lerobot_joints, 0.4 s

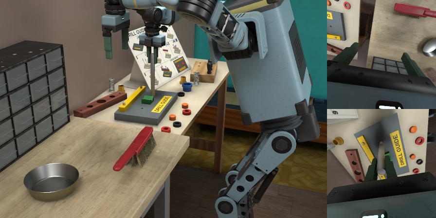R joints 112 24 -90 95 91 -90 -13, 491 -77 212, 0 0 -100, -99 10 0, 19. L joints 8 122 23 101 122 -91 22, 408 438 404, 0 0 -100, 0 100 0, 110. Torso joints 455. Base. Camera -208 1657 786, 32 -86 -40, -94 -35 0
{"right_j1.pos": 111.6, "right_j2.pos": 23.7, "right_j3.pos": -89.9, "right_j4.pos": 94.7, "right_j5.pos": 91.0, "right_j6.pos": -90.4, "right_j7.pos": -13.0, "right_grip.pos": 17, "left_j1.pos": 8.5, "left_j2.pos": 122.2, "left_j3.pos": 23.0, "left_j4.pos": 101.2, "left_j5.pos": 122.4, "left_j6.pos": -91.4, "left_j7.pos": 21.7, "left_grip.pos": 100, "t1.pos": 454.5, "forward.pos": 0.0, "left.pos": 0.0, "turn_left.pos": 0.0}

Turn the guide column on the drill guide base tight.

{"right_j1.pos": 111.3, "right_j2.pos": 23.7, "right_j3.pos": -90.4, "right_j4.pos": 94.7, "right_j5.pos": 90.8, "right_j6.pos": -89.7, "right_j7.pos": 36.4, "right_grip.pos": 0, "left_j1.pos": 8.0, "left_j2.pos": 122.2, "left_j3.pos": 22.9, "left_j4.pos": 101.1, "left_j5.pos": 122.4, "left_j6.pos": -91.2, "left_j7.pos": 21.7, "left_grip.pos": 100, "t1.pos": 455.5, "forward.pos": 0.0, "left.pos": 0.0, "turn_left.pos": 0.0}
